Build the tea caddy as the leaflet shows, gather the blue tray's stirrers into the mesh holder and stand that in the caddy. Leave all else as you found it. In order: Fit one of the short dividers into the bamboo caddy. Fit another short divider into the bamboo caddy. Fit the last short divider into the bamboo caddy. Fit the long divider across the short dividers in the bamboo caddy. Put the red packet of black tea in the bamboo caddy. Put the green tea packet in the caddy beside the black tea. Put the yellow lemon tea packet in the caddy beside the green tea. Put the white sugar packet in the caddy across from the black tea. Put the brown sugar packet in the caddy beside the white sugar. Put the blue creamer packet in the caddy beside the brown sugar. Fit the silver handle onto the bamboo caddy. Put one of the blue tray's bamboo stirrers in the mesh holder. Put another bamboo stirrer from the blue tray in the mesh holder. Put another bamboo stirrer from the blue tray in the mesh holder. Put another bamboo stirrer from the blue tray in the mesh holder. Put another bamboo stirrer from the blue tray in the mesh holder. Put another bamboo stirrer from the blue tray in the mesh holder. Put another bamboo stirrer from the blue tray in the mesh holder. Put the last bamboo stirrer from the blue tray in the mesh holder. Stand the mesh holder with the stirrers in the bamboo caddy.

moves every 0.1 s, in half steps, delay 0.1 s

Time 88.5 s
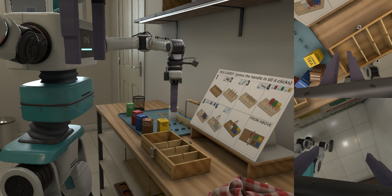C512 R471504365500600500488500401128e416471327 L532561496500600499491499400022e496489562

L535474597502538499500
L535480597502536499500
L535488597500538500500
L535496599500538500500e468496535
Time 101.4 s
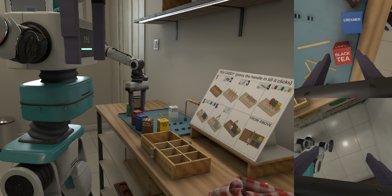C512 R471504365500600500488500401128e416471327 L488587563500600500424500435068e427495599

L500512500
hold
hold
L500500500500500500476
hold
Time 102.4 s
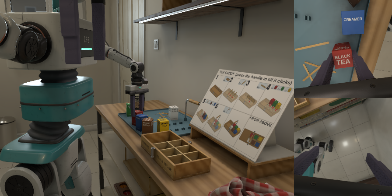C512 R471504365500600500488500401128e416471327 L488590563500600500424500435046e428495599

hold
L500482500
L500464500
L502446499
L504430495500502500500e480506499
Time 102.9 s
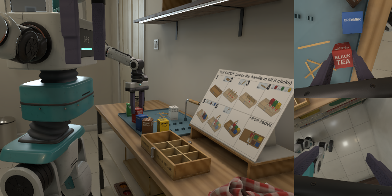C512 R471504365500600500488500401128e416471327 L488585563500600500424500435046e427495599

L514418486500504500500e503508501
L527414472500506500500e532504501
L541424454499508503500
L553440439499508503500
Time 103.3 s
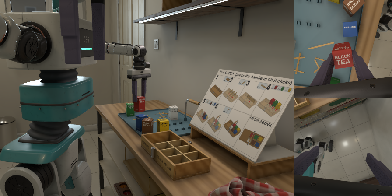C512 R471504365500600500488500401128e416471327 L493567559500600500422500438046e427496599

L557456426500508500500
L557468419500508500500
L556478415500508500500
L554488411499508498500
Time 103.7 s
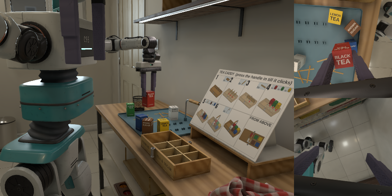C512 R471504365500600500488500401128e416471327 L505557542499600501418500443046e450493596

L551494411499508498500
L550498409499508498500
L548502406499508498500e588488442
L544506406500508500500e585486432
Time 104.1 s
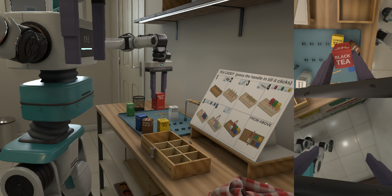C512 R471504365500600500488500401128e416471327 L517556522500600501414500448046e473490586

L541510406500508500500
L539512403499508498500
L535518405499508498500
L533522404497508499500
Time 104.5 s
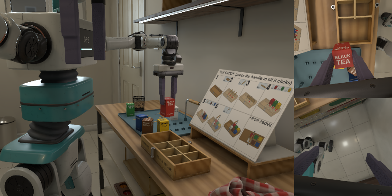C512 R471504365500600500488500401128e416471327 L526559500499600501411500454046e491489569

L530526404497508499500e549508415
L526532406499508498500e542510415
L522540414499508498500e534518417
L518548426499506498500
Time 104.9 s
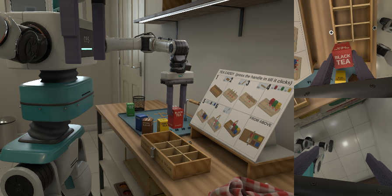C512 R471504365500600500488500401128e416471327 L532565479499600501409499459046e503491550

L511546452499504498500
L506536477499504498500
L503520493
hold
